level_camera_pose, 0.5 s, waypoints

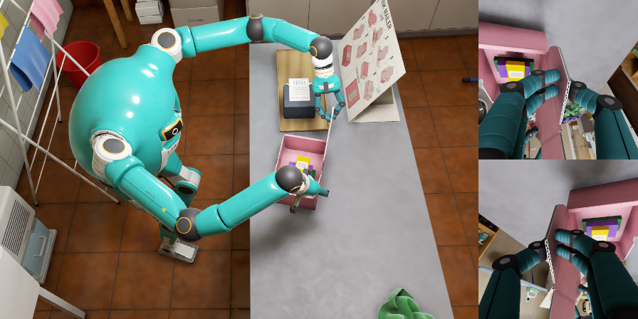R 141 1199 655, 37 87 32, -87 20 46, 0, tips 0 -12 144, 12 3 145, -12 3 146. L 219 1200 940, 16 88 -45, 98 -20 -4, 0, tips 0 10 145, 12 -5 146, -12 -6 146. Base. Camera 1386, -6 84 54, 100 7 0
R535800414537587532413520546000t500500500i500500500m500500500 L555800485516588455598480496000t500500500i500500500m500500500 B500500500

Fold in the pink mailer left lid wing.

R530800417546587517446512583000t500519490i500488493m500481489 L549800485531588463588488545001t500479488i500514493m500517491
